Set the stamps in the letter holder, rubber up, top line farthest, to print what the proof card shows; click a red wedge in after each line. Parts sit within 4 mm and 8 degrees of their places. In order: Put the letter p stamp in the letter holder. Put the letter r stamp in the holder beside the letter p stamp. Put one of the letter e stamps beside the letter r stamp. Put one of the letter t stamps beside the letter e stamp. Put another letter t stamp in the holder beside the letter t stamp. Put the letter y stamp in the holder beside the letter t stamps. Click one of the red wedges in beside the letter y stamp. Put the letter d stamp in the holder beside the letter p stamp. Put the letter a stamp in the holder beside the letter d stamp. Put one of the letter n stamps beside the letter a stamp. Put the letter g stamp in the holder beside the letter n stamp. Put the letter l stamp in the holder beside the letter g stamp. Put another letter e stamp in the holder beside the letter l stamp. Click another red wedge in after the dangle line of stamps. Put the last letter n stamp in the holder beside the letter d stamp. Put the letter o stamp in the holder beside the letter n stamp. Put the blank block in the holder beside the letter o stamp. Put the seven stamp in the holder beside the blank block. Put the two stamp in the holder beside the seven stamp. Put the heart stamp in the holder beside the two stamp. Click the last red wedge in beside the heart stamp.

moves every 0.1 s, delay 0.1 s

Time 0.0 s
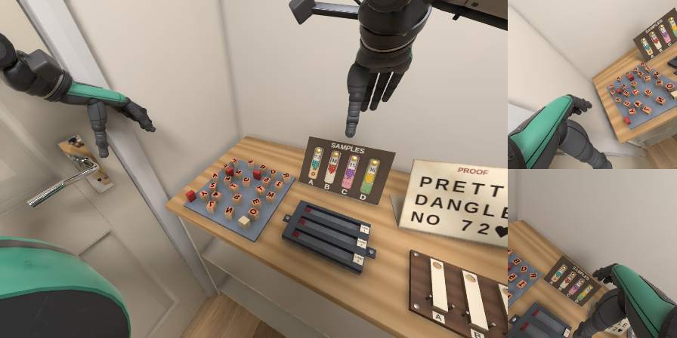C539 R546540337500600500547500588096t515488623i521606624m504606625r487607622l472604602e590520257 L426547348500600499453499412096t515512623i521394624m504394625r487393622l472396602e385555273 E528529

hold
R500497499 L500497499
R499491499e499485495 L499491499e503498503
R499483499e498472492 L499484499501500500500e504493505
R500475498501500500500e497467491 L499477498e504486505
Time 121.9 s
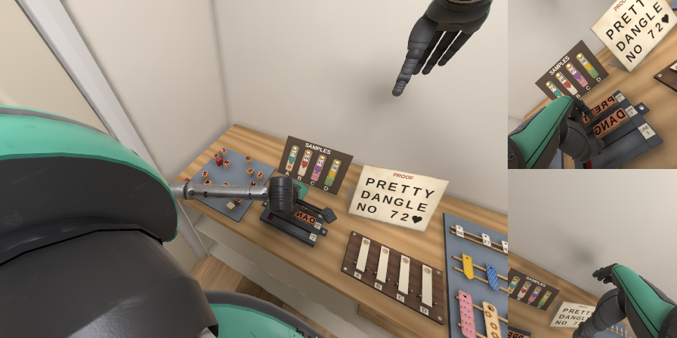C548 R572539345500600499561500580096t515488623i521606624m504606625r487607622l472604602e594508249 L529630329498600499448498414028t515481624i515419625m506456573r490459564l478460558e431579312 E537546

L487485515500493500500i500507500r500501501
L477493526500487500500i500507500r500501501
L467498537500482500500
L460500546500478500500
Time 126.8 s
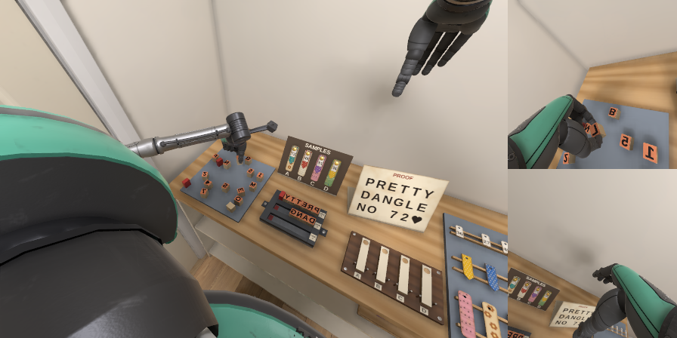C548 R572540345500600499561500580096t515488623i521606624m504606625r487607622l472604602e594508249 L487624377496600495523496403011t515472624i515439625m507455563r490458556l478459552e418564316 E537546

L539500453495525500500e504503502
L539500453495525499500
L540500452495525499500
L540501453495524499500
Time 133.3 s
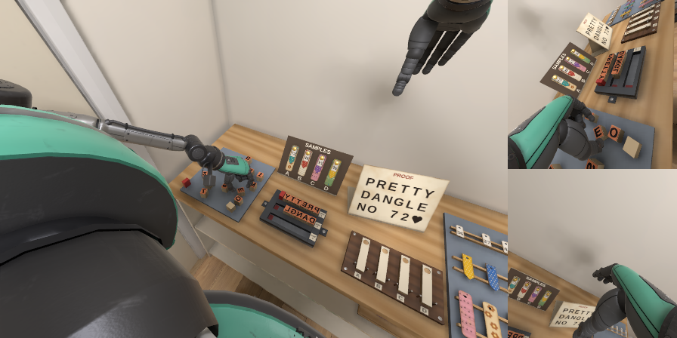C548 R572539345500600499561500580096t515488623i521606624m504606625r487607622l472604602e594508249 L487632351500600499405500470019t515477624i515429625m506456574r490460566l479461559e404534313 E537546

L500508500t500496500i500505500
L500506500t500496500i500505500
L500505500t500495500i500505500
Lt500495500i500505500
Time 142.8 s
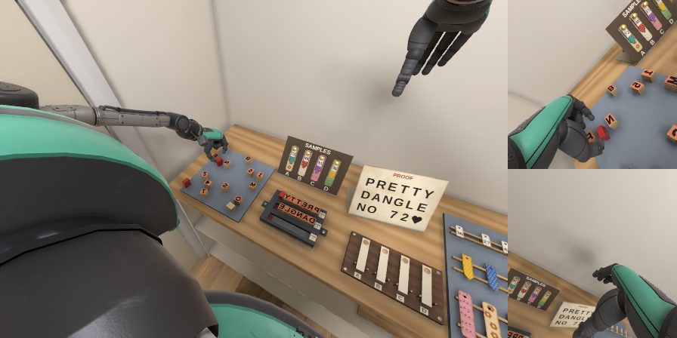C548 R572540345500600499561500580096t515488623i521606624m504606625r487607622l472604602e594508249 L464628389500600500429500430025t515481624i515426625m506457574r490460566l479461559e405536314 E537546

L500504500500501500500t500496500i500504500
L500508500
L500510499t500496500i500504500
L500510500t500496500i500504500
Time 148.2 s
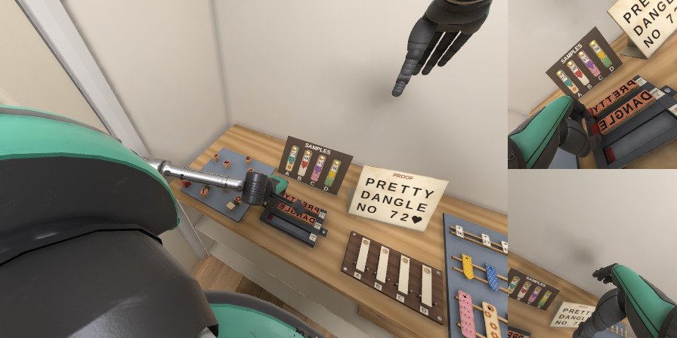C548 R572540345500600499561500580096t515488623i521606624m504606625r487607622l472604602e594508249 L517634337501600502448502415009t515470624i515437625m506455562r490457556l478458551e421562319 E537546

hold
L500502500t503470488i506530487m500500501r500500501
L500503500t504462482i507537481
Lt505462481i508537480
L499503500t505461481r500499499
hold
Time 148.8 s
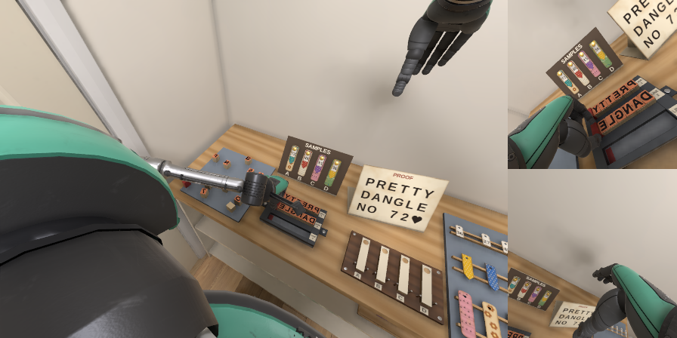C548 R572539345500600499561500580096t515488623i521606624m504606625r487607622l472604602e594508249 L517634337501600502448502415008t514469624i516437625m506455563r490457557l478458551e421562319 E537546

L499504500
L499506500
L499508500
L499511500
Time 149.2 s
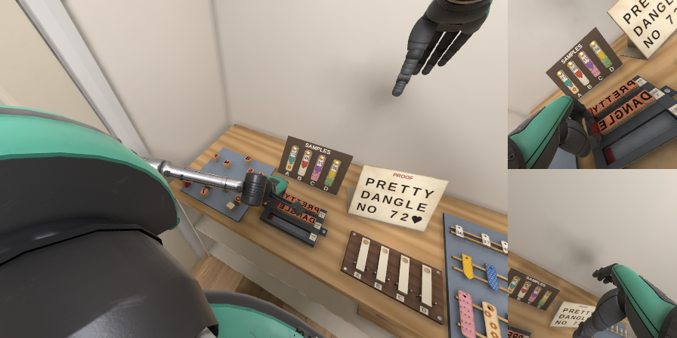C548 R572539345500600500561500580096t515488623i521606624m504606625r487607622l472604602e594508249 L517634337501600502448503415008t514469624i515437625m506455563r490457556l478458551e421562319 E537546

L499514500
L499514500
L499515501
L499513501
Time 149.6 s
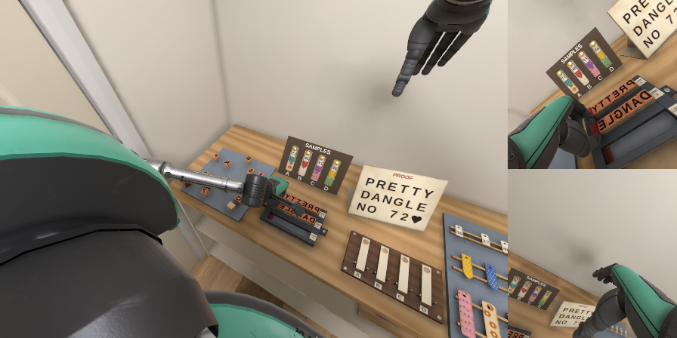C548 R572539345500600500561500580096t515488623i521606624m504606625r487607622l472604602e595508250 L518635338502600503448503415008t514469624i515438625m506455563r490457556l478458551e421563320 E537546

L499511501
L499506500
L499502500
L499500500
L499499500
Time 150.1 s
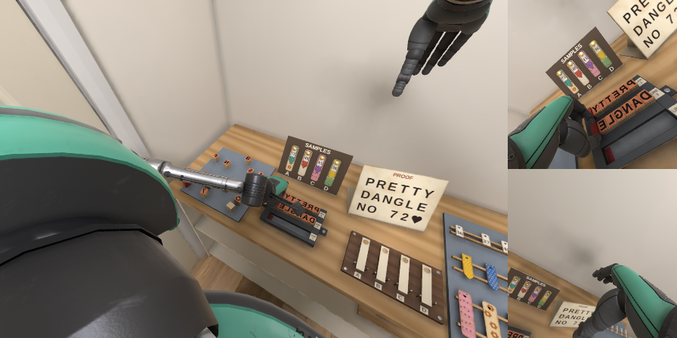C548 R572540345500600499561500580096t515488623i521606624m504606625r487607622l472604602e594508249 L517634337501600502448502415008t514469624i515438625m506455563r490457556l478458551e421562319 E537546

L500499500
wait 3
L500499500
L500498500
hold
hold
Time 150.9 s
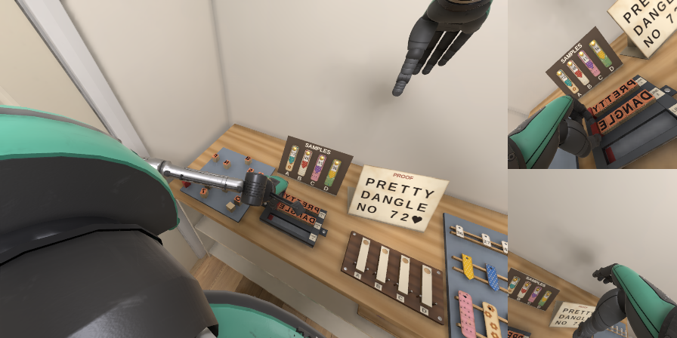C548 R572540345500600499561500580096t515488623i521606624m504606625r487607622l472604602e594508249 L517634337501600502448502415008t514470624i515438625m506455563r490457556l478458551e421562319 E537546

hold
L500499500t502479493i503520493
L500500500t499500500i500501500
Lt500501500i500499500
L499500499t500501500i500499500
Lt500501500i500499500
Lt500502500i500498500
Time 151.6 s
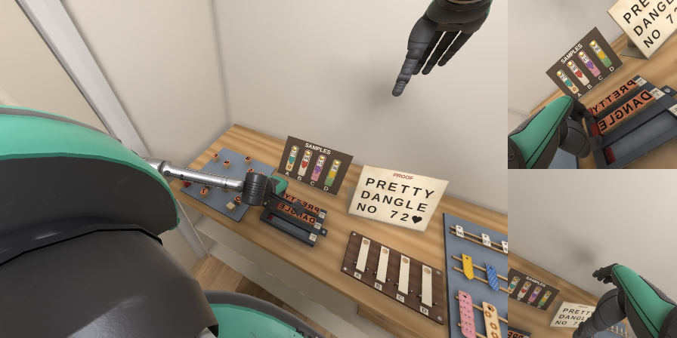C548 R572540345500600499561500580096t515488623i521606624m504606625r487607622l472604602e594508249 L517634337501600502448502415012t514472624i515435625m506455563r490457556l478458551e421562319 E537546

L500497499i500498499
L500495499
L500493500i500499500
L500493500t500502500m500501503r500501502l500501501
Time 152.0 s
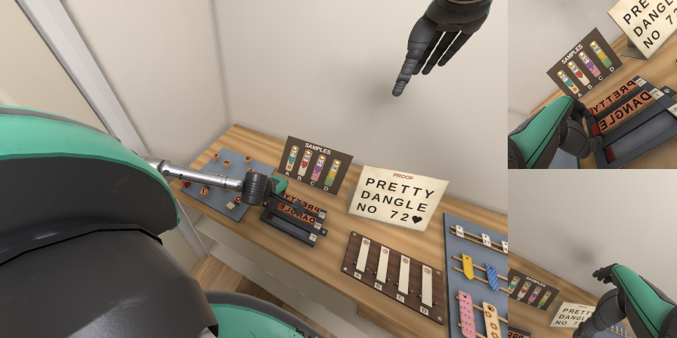C548 R572540345500600499561500580096t515488623i521606624m504606625r487607622l472604602e594508249 L517633337501600502448502415015t514474624i515433624m506455563r490457556l478458551e420562319 E537546

L500495500t501501500i500500501m500502506r500502505l501503503
Lm500502507r500501504l500501504
Lm500500506r500502506l501501503
Lm500500505l500499504
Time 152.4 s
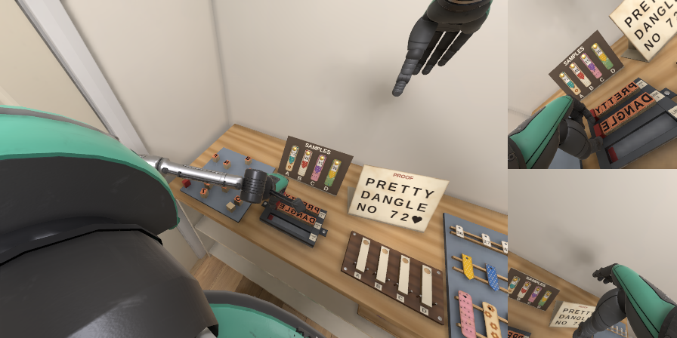C548 R572540345500600499561500580096t515488623i521606624m504606625r487607622l472604602e594508249 L517631337501600502448502415016t515475624i515432625m506457569r490458560l478460554e420561319 E537546

L500499500t500503500i500497500m500500502r500501504
L500498500t500506500i500494500m500500502l500500503
L500495500r500500502
L500491500
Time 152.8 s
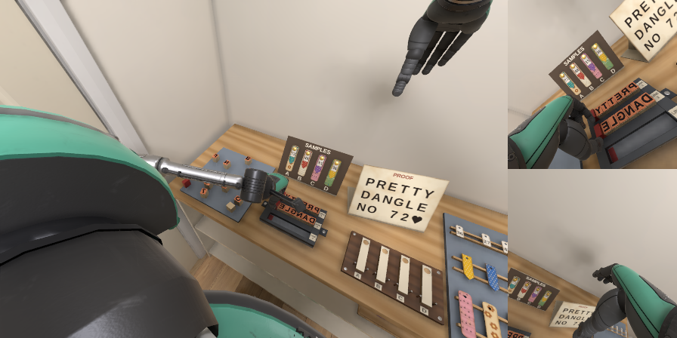C548 R572540345500600499561500580096t515488623i521606624m504606625r487607622l472604602e594508249 L517631337501600502448502415020t515478624i515429626m507457573r490460565l478460558e420561319 E537546

L499487500
L498486502l501501501
L495486505
L486491515500501500500
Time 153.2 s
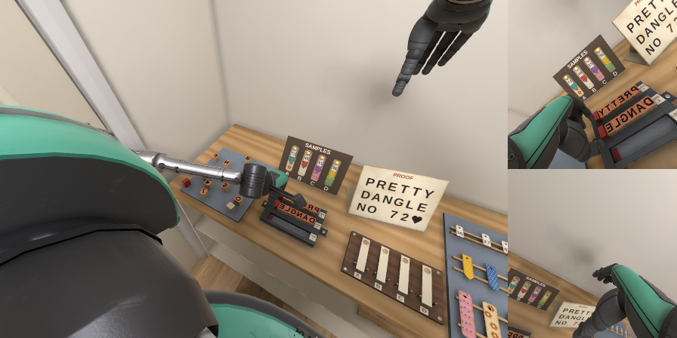C548 R572540345500600499561500580096t515488623i521606624m504606625r487607622l472604602e594508249 L516626337501600502448502415024t515481624i515426626m506457574r490460566l479461559e418558320 E537546

L476496525
L466499536499502500500
L459499544499503500500
L454499548499503500500
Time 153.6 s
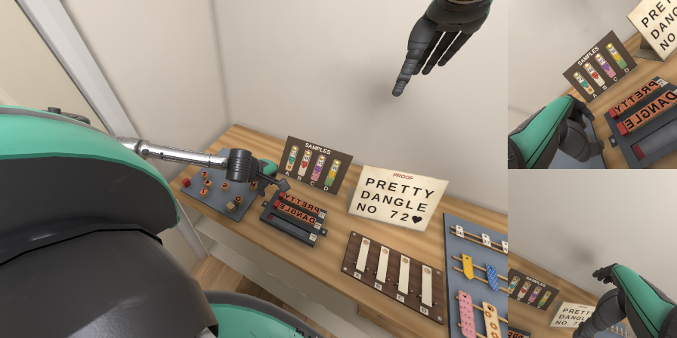C548 R572540345500600499561500580096t515488623i521606624m504606625r487607622l472604602e594508249 L507624347501600501446502416024t515481624i515426626m506457574r490460566l479461560e412549318 E537546

L453499550500503500500
L453500551500502500500
L455501549500502501500
L460503543500502501500
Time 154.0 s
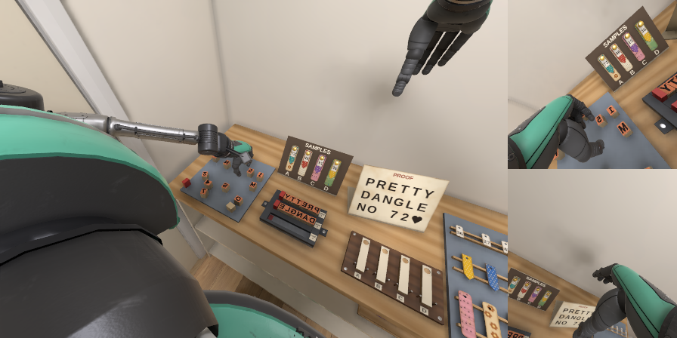C548 R572540345500600499561500580096t515488623i521606624m504606625r487607622l472604602e594508249 L487624368501600500443501418024t515481624i515426626m506457574r490460566l479461560e405536315 E537546

L466506536500502500500
L477509525
L487511514500501500500
L494510505
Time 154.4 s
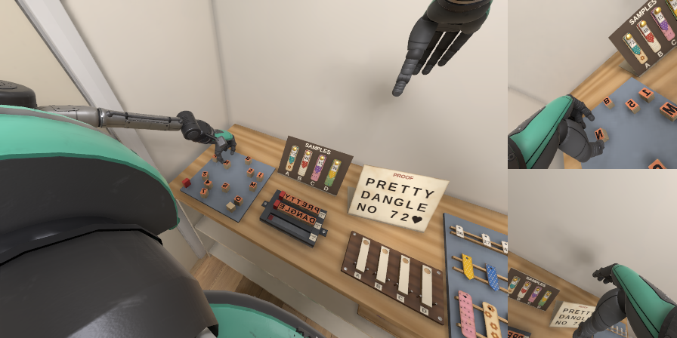C548 R572540345500600499561500580096t515488623i521606624m504606625r487607622l472604602e594508249 L473626384501600500441500419024t515481624i515426626m506457574r490460566l479461560e405535314 E537546

L499507501
hold
hold
hold
